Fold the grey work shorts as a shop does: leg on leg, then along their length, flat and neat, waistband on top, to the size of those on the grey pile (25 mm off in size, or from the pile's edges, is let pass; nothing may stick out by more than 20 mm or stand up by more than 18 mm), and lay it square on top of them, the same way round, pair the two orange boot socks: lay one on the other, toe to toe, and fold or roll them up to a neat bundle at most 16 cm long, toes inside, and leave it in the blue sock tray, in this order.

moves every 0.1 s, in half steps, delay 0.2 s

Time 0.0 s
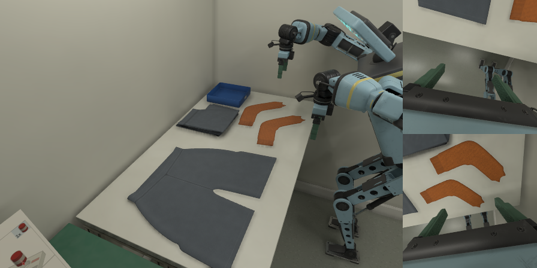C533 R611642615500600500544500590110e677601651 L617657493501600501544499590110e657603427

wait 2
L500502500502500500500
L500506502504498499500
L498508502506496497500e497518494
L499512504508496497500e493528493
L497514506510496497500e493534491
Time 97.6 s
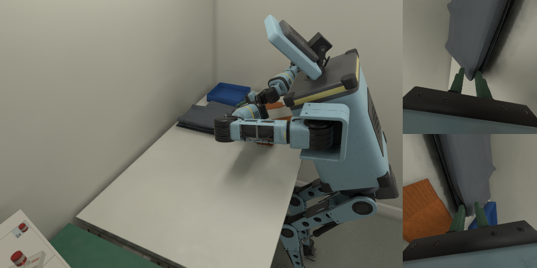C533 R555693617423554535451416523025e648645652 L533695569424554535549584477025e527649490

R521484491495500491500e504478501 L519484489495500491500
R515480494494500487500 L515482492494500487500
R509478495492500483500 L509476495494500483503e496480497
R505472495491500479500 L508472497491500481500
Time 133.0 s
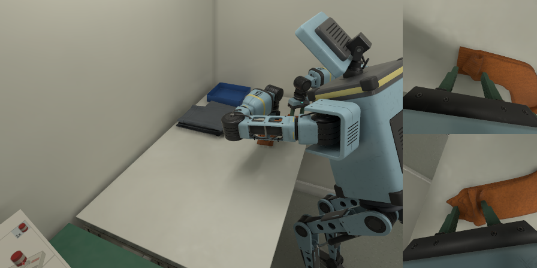C533 R637708606500600500405500468051e711643626 L587697553500600499527501596053e536650495

R500484500
R500488500500500500492
R498494500
R494496499500500500493
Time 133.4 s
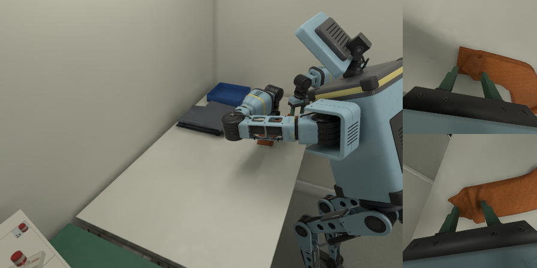C533 R637705606500600500405500468043e711642626 L587697553500600499527501596053e536650495

R492500497
R489500495500500500493
R489500495
R490500497500500500492
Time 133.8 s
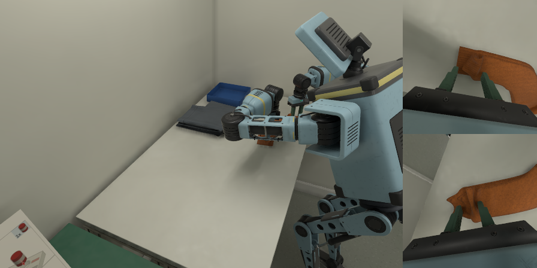C533 R636705606500600500405500468029e710642626 L587697553500600499527501596053e536650495

R492500499
R494500499
R498504498
R500508498
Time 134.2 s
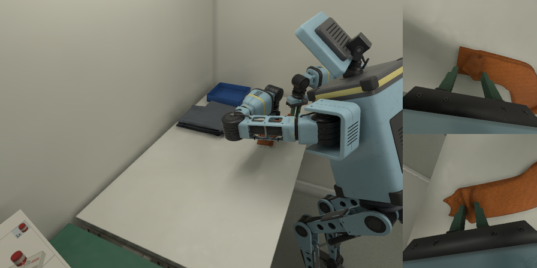C533 R634704605500600500405500468021e708642626 L587697553500600499527501596053e536650496

R500514500
R500516500
R500510500
hold
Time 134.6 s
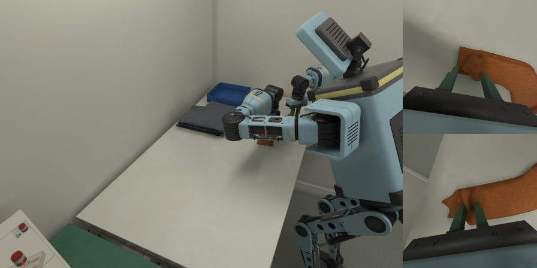C533 R634707605500600500405500468021e707644626 L587697553500600499527501596053e536650495

hold
hold
R500502500
hold
hold
R500502500
R500504500
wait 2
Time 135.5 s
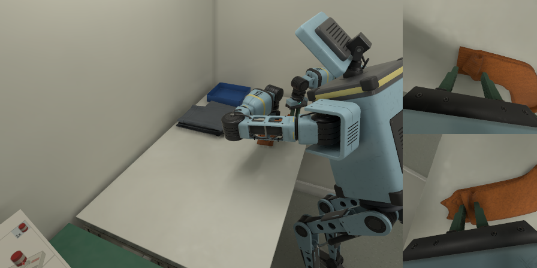C533 R634708605500600500405500468021e707644626 L587697553500600499527501596053e536650495

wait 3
R500502500500500500505
R502502500
R504504501500500500508
R504504501
R504502501500500500504
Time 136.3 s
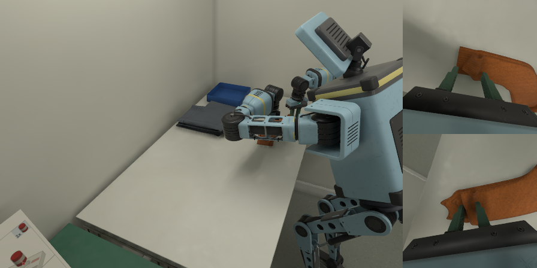C533 R634708605500600500405500468029e708644626 L587697553500600499527501596053e536650495

R506502501
R506504501500500498504
R506504503
R504504503500500500504
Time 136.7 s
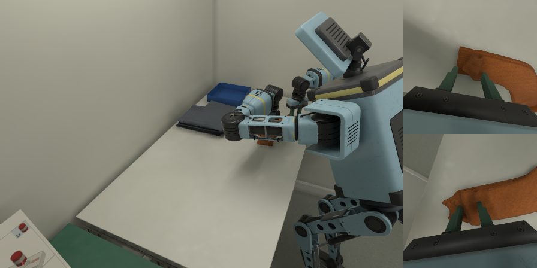C533 R635708605500600500405500468037e709644626 L587697553500600499527501596053e536650495

R506504503
R506502501500500500504
R506504501
R504504501500500498504
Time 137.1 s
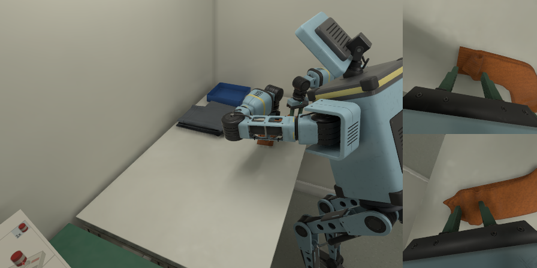C533 R636708606500600500405500468044e710644626 L587697553500600499527501596053e536650495

R504504503
R504504503
R504504501
hold
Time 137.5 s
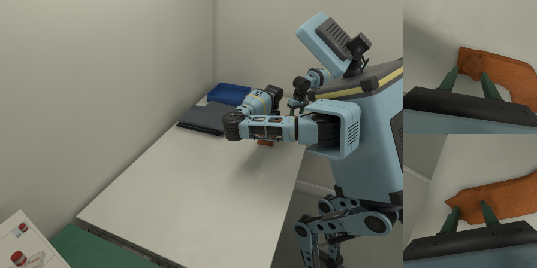C533 R637708606500600500405500468048e711644626 L587697553500600499527501596053e536650495

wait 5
R502506500
hold
hold
R502508500
R502508500500500500494
hold
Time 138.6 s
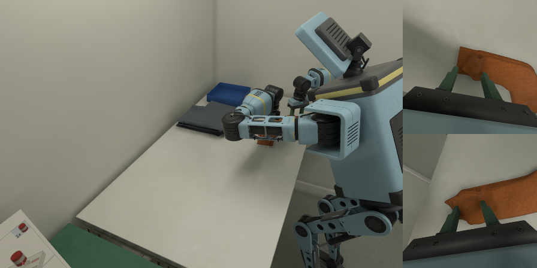C533 R637708606500600500405500468048e711644626 L587697553500600499527501596053e536650495

R500506500500500498494
R498508498
R496508499500500498494
R496506499
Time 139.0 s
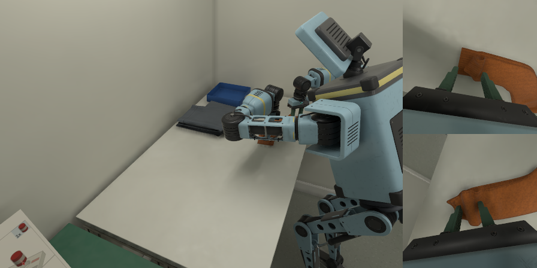C533 R636708606500600500405500468036e710644626 L587697553500600499527501596053e536650496

R496506499500500498495
R496508499
R496508499500500500494
R496506499
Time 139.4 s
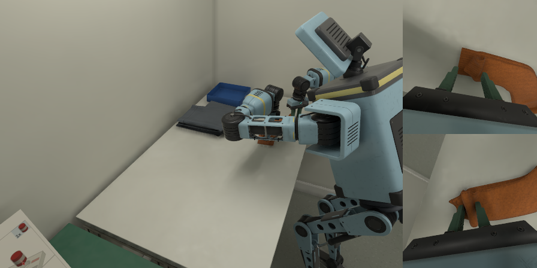C533 R635708606500600500405500468026e709644626 L587697553500600499527501596053e536650496

R498506498500500500495
R496506499
R496506499500500498494
R496506499
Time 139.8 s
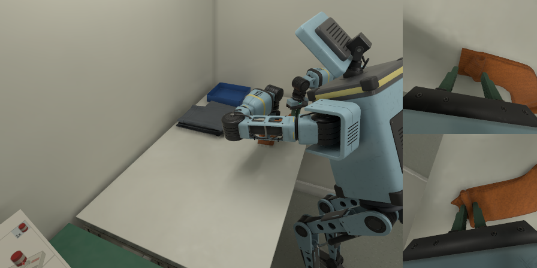C533 R635708605500600500405500468016e708644626 L587697553500600499527501596053e536650496

R496508499500500500497
R496506499
R496506499
R494506499
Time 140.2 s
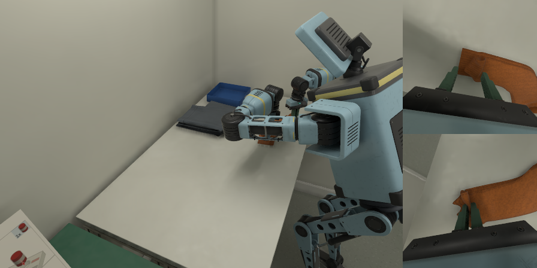C533 R634708605500600500405500468007e707644626 L587697553500600499527501596053e536650496

hold
R498508498
hold
R500506500
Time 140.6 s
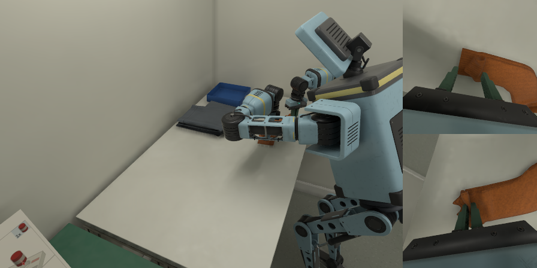C533 R633708605500600500405500468007e706644626 L587697553500600499527501596053e536650495

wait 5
R498500498 L495498495
R494490499 L490494487502500500503
R489478495 L483488476
R485468496501500496500 L478484469
R483468494504498487500 L480484470
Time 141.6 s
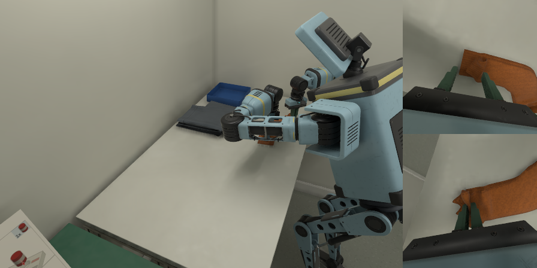C533 R632706605500600500405500468007e705644626 L585696550500600500527500596056e534649492

R481474494508498481500 L485488476
R479478493507500477500 L487490482
R479482493507500477500 L488492483
R477484493509500477500 L488492483
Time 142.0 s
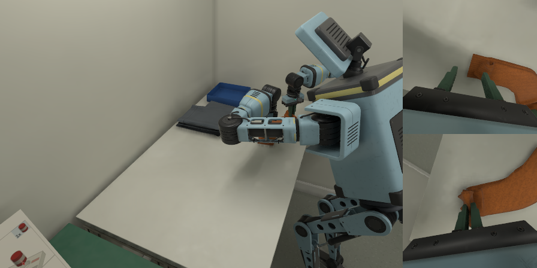C533 R628700603513599504406513468007e694640625 L581693545500600500527500596056e532647486

R477486491509500477500 L490492483
R477492491509500477500e431474479 L490492485
R479498493509500477500e430464475 L490492485e493488481
R479498493509500475500e429464469 L488492483
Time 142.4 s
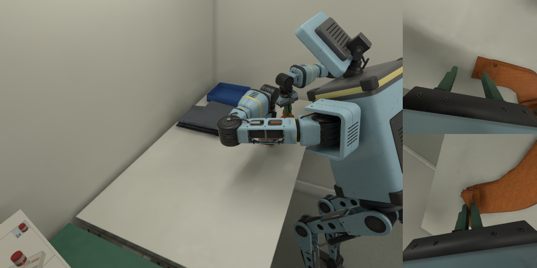C533 R623697601529595510410531469007e679636622 L579691541500600500527500596056e530647481

R479500493507500477500e433470467 L488492483
R479504493507500477500e437478464 L490492483
R479506493509500477500e434486458 L490492485
R479506493509500477500e433486453 L490492485
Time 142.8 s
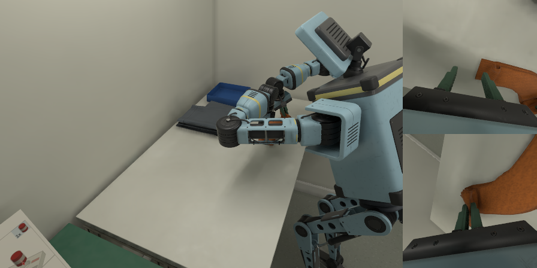C533 R618697600546587515417549472007e664630614 L576690538500600500527500596056e529644477

R477508493509498477500e436490448 L490494485
R477510493509498477500e436500444 L490494487
R477514491507500477500e437508440 L492494489
R475518491507500479500 L492494489
